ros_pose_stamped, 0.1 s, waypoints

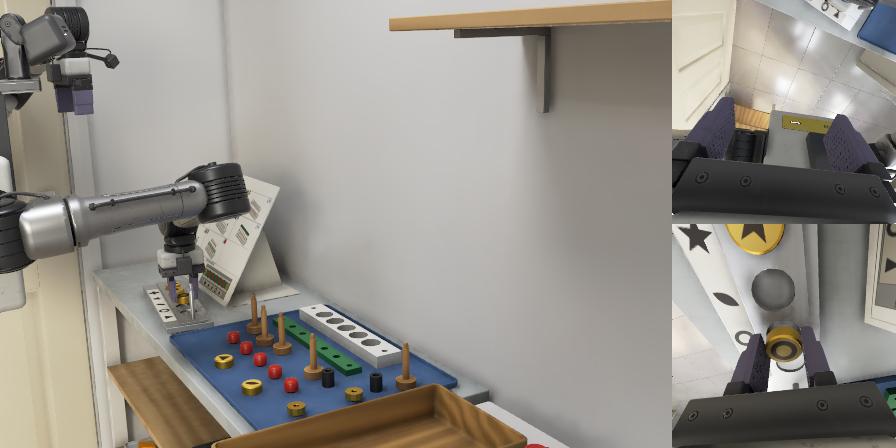R 467 16 46, 0 0 -100, 96 -27 0, 35. L 309 140 468, 0 0 -100, 0 -100 0, 94. Base. Camera -292 -1592 596, 58 78 -22, 80 -60 -3
right_pose: {position: {x: 0.4674, y: 0.0157, z: 0.0463}, orientation: {x: 0.797, y: 0.603, z: 0.000, w: 0.001}}
right_gripper: {position: 0.0349}
left_pose: {position: {x: 0.3091, y: 0.1403, z: 0.4683}, orientation: {x: 1.000, y: 0.000, z: 0.000, w: 0.000}}
left_gripper: {position: 0.0940}
base: {forward: 0.0000, left: 0.0000, turn_left: 0.000}

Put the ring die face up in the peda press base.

right_pose: {position: {x: 0.4682, y: 0.0151, z: 0.0432}, orientation: {x: 0.797, y: 0.604, z: 0.001, w: 0.002}}
right_gripper: {position: 0.0000}
left_pose: {position: {x: 0.3093, y: 0.1398, z: 0.4685}, orientation: {x: 1.000, y: 0.000, z: 0.000, w: 0.000}}
base: {forward: -0.0004, left: 0.0001, turn_left: 0.000}
